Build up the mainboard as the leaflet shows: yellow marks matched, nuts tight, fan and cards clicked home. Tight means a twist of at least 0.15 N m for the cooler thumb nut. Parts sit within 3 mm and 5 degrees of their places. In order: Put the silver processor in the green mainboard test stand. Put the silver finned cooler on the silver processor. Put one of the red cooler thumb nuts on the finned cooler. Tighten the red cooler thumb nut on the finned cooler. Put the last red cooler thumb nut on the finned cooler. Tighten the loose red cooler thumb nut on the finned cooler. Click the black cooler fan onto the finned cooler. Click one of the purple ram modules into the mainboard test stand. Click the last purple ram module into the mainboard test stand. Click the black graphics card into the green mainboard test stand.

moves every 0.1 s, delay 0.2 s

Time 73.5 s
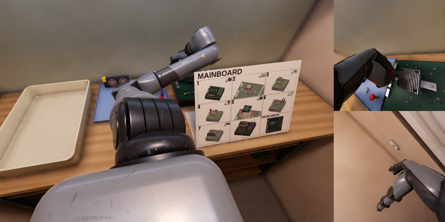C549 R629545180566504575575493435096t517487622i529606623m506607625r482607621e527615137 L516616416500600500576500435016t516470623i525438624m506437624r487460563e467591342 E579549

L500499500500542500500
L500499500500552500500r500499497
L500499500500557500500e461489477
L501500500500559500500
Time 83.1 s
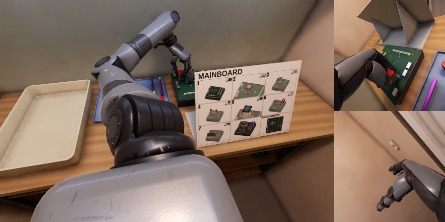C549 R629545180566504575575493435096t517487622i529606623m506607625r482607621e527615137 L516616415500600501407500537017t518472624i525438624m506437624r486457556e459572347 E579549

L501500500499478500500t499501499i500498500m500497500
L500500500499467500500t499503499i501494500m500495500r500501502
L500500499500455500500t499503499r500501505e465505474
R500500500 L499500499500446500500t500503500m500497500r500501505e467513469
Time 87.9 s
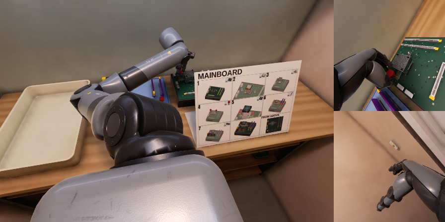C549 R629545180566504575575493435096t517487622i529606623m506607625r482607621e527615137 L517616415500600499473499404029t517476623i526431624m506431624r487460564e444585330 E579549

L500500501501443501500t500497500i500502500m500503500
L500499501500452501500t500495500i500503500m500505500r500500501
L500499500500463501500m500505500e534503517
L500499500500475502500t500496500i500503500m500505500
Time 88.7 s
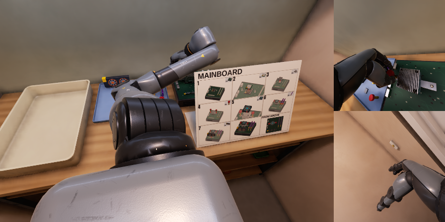C549 R629545180566504575575493435096t517487622i529606623m506607625r482607621e527614137 L517616416501600500579499438020t517472624i525435624m506435625r487460567e468591343 E579549

Li499507500
L500500500500502500500t500496499i500503499m500502499
L501499499500506500500t501491498i500504498m500504498r500500497
R500500499 L501499499500512500500t501489497i500505497m500505498
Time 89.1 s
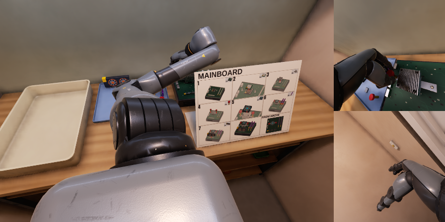C549 R629545180566504575575493435096t517487622i529606623m506607625r482607621e527614137 L516616416500600501579501438020t517473624i525438626m506435625r487460567e469591343 E579549

L501499500500522500500t501492498r500500497
L500499500500533500500t500491498i499507498m500505499r500500497e469493488
L500499499500545500500t501489497r500500497
L500500499500554500500t501488497m500505498r500500497
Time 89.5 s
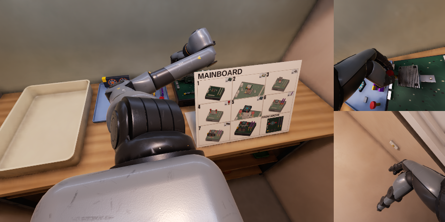C549 R629545180566504575575493435096t517487622i529606623m506607625r482607621e527614137 L517616416500600500561500421017t517471623i525438624m506436624r487460564e464590341 E579549

L500500499500557500500t501486496i499507498m500506498r500500497e462488477
L500500499500557499500t501484495i499508497m500507497
L500500500500556499500t501483495r500499497
L500500501500554500500
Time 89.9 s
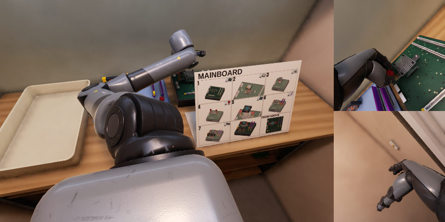C549 R629545180566504575575493435096t517487622i529606624m506607625r482607621e527615137 L517616415499600500485500401016t517470623i525439624m506437624r487460560e448586333 E579549

L499500501500553500500
L499500501499552499500r500499499
L500500502499554499500
L500500502499556500500
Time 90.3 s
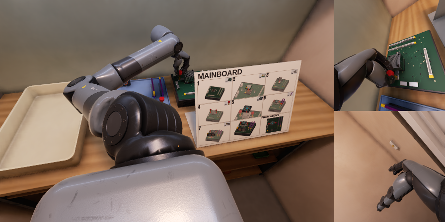C549 R629545180566504575575493435096t517487622i529606624m506607625r482607621e527615137 L517616415499600501418499443015t517471623i525439624m506437624r487459557e442579332 E579549

L501500502500551500500
L501500502500542499500
L501499502499530499500
L502499502499519500500
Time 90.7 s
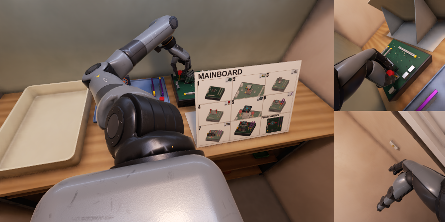C549 R629545180566504575575493435096t517487622i529606623m506607625r482607621e527615137 L516616415499600502401499517015t518471623i525439624m506438623r487458557e452575342 E579549

L502499502500510500500
hold
hold
L500501501
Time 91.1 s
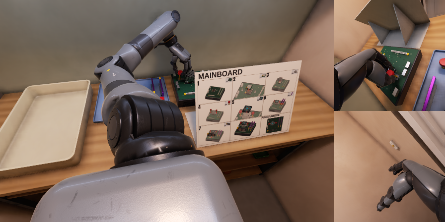C549 R629545180566504575575493435096t517487622i529606623m506607625r482607621e527615137 L516616415500600501409499541015t518470623i525439624m506437624r487458557e460572347 E579549

hold
L501500501
hold
Lt499483495i499508498r500499500
L500500501
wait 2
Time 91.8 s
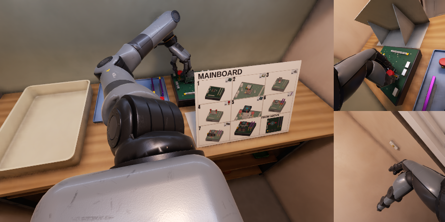C549 R629545180566504575575493435096t517487622i529606623m506607625r482607621e527615137 L516616415500600502409499541015t518470623i525439624m506437624r487458557e460573347 E579549

L501501501
L502501501500498500500t499490497i500505498m500505498
L503500501499494500500t500498500i500501500m500501500
L503500502499486500500t500501500i500499500m500499500
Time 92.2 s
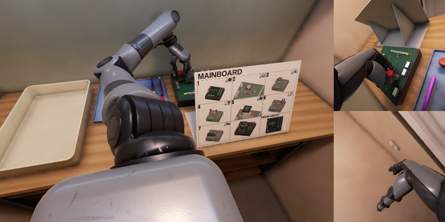C549 R629545180566504575575493435096t517487622i529606623m506607625r482607621e527615137 L516616415500600502408499540016t517470623i525439624m506437624r486457557e460573347 E579549

L503500502500475500500t500501500i500498500m500498500
L502500501500465500500t500501500i500498500m500497500
L501500500499454500500t500501499i500498500m500497500
L501501499500448500500t500503499i501494500m500496500r500501503
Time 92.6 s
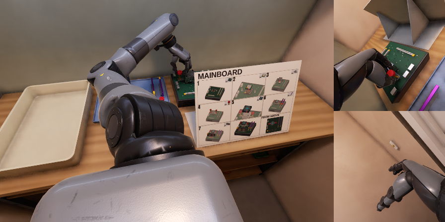C549 R629545180566504575575493435096t517487622i529606623m506607625r482607621e527615137 L516616415499600501401499514021t518474624i525437625m506435624r486457557e455575344 E579549

L501500499500446499500r500501505e479517473
L501500499500446499500r500501505
L501500500500447499500t500500501m500499501r500501505
L501501501501447500500r500501505e505516495
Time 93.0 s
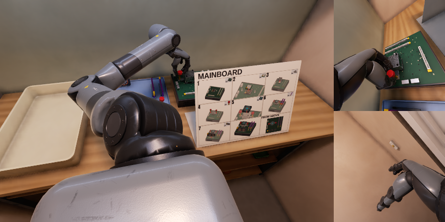C549 R629545180566504575575493435096t517487622i529606623m506607625r482607621e527615137 L517616415499600500426499433029t517477623i526431625m506431624r487458561e443581331 E579549

L501501501501445500500r500501504
R500500500 L500501500500443500500
L501500500500442500500e530505522
L500500501500441501500t500497500i500502500m500502500
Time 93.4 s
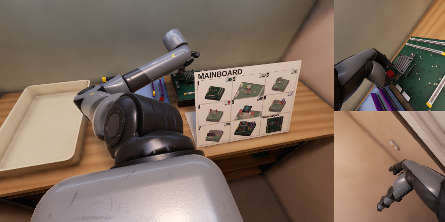C549 R629545180566504575575493435096t517487622i529606623m506607625r482607621e527615137 L517616415501600500488500401029t517476624i526430625m506430625r487460566e446586330 E579549

L499499502500448501500t500494500i500505500m500506500e540504524
L499500501500459501500
L499499500500471502500t499495500i500505500m500506500
L499499499499482501500t499500500i500505500m500501500
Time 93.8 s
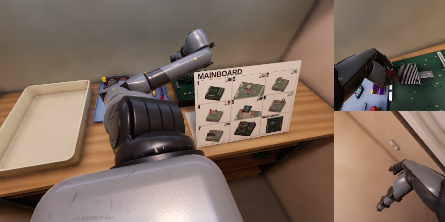C549 R629545180566504575575493435096t517487622i529606624m506607625r482607621e527615137 L517616416502600501567500426021t517472624i525434625m506435625r487460566e463590341 E579549

L500500499499495501500i500505500
L500500499500506501500t501495499i500501500m500504499
L500500499500519501500t502484496i500505498m500509497r500500498
L500500499500530500500t503474491i499511496m500513494r500500497e471493490
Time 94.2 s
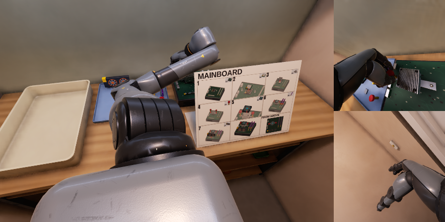C549 R629545180566504575575493435096t517487622i529606624m506607625r482607621e527615137 L517616416500600501576500436019t516472624i525437625m506435625r487460566e468591342 E579549

L500500500500541500500t501478493i499510497m500511495
L500500500499552500500t502477492i499510497m500512495r500500497
L500500500499557500500t502474490i499511496m500513494r500500497e461488477
L500500500500558499500t503471488i499512495m500515493
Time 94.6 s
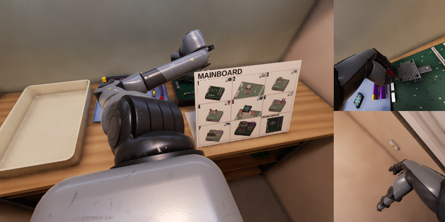C549 R629545180566504575575493435096t517487622i529606623m506607625r482607621e527614137 L517616415499600500535500406015t517469624i525438624m506436625r487460564e457588338 E579549

L500500500500556499500r500500497
L500500501501554499500
L500500501501553499500r500499497
L500500502500553500500
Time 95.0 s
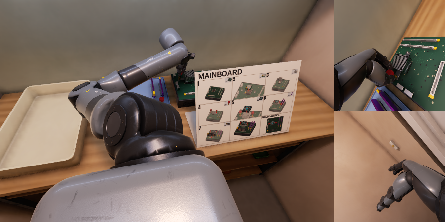C549 R629545180566504575575493435096t517487622i529606623m506607625r482607621e527615137 L517617415499600499452499412015t517469624i525439624m506437625r487460560e443583331 E579549

L500500502499554500500
L501500502499555499500t501472489m500514494r500499499
L501500502500552499500
L502500502500545499500
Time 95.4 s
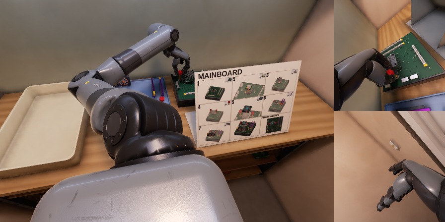C549 R629545180566504575575493435096t517487622i529606623m506607625r482607621e527615137 L516617415499600500401499484014t519469624i525438624m506437624r487458557e448576338 E579549

L502499501499535500500
L502499501499523500500
L502499501500514500500t496472489i499513496m500512495r500499499
hold
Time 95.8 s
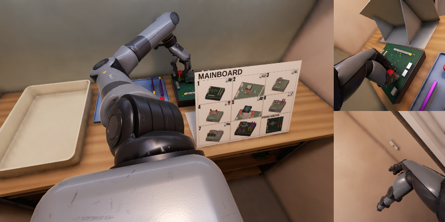C549 R629545180566504575575493435096t517487622i529606623m506607625r482607621e527615137 L516616415499600501406499533014t521469624i525438624m506439624r487458557e457573345 E579549

hold
hold
L501500500500500500500t493473489i499514495
hold
hold
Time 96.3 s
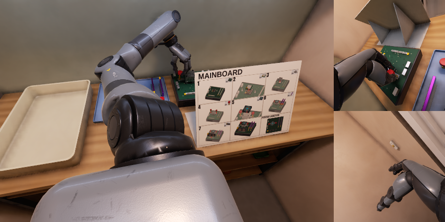C549 R629545180566504575575493435096t517487622i529606623m506607625r482607621e527615137 L516616415499600501408499540014t522469624i525437624m506439625r486457556e460572347 E579549

hold
Lt496481493i499510497m500509496
L503500501t498494498i500503499m500503499
L504500500499502500500t500501500i500499500m500499500
Lt499501500i500498500m500498500
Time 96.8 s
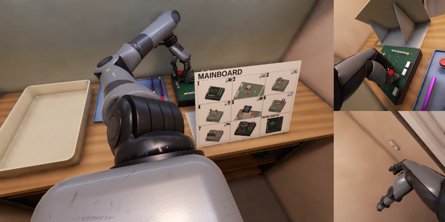C549 R629545180566504575575493435096t517487622i529606623m506607625r482607621e527615137 L516616415499600501408499540014t521469624i525438624m506438625r486457556e460572347 E579549

L502500501t499500500i500497500m500497500
Lt499500499i500497500m500497500
Lt498504499i501494500m500494500r500501502
L501499500t496505499i500496500m500494500r500502506
